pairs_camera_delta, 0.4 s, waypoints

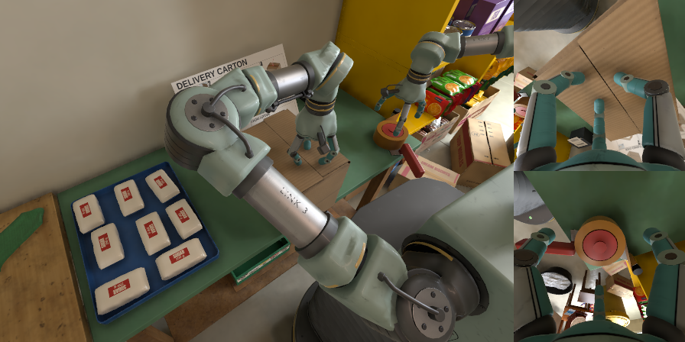R 480 -182 931, 2 63 78, 33 -74 59, 136, tips 0 -76 146, 66 38 147, -66 38 146. L 133 -40 690, 2 63 78, -85 42 -32, 50, tips 0 33 147, 29 -16 147, -29 -17 147. Base. Camera 733, -2 -63 -78

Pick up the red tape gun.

R: position x=+3 y=+6 z=+11 rotation rx=+0.1 ry=+0.0 rz=+0.1 grip=-2 thumb thumb_x=+0 thumb_y=+2 thumb_z=+0 index index_x=-1 index_y=-1 index_z=-1 middle middle_x=+1 middle_y=-1 middle_z=+0 | L: position x=+0 y=+3 z=+2 rotation rx=-0.1 ry=+0.0 rz=+0.0 grip=+4 thumb thumb_x=+0 thumb_y=+2 thumb_z=+0 index index_x=+4 index_y=-4 index_z=+1 middle middle_x=+0 middle_y=+1 middle_z=+0 | base forward=+0 left=+0 turn_left=+0.0
